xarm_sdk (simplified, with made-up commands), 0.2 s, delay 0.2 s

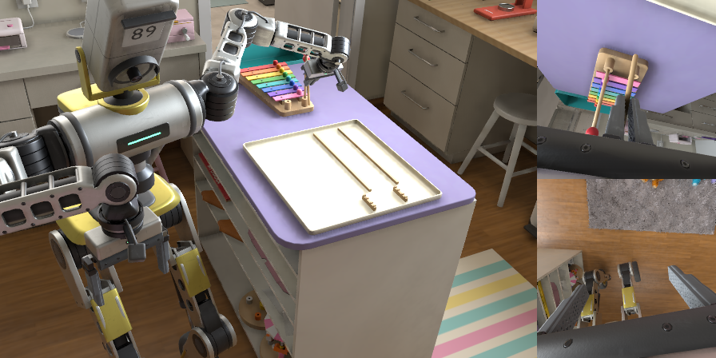R 363 -176 1019, 0 0 -100, 0 -100 0, 110. L -146 707 937, -65 13 -75, -20 -98 0, 7. Base. Camera 1034 -448 1719, -62 53 -58, 63 77 2
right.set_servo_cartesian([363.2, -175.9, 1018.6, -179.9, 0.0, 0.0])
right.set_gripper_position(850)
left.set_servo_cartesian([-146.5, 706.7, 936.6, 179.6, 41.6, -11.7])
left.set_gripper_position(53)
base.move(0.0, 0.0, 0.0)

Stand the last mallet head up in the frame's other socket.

right.set_servo_cartesian([363.1, -175.8, 1018.5, -180.0, 0.0, 0.0])
left.set_servo_cartesian([-223.9, 704.5, 926.4, 180.2, 55.3, -5.0])
left.set_gripper_position(0)
base.move(-0.2, 0.0, 0.0)
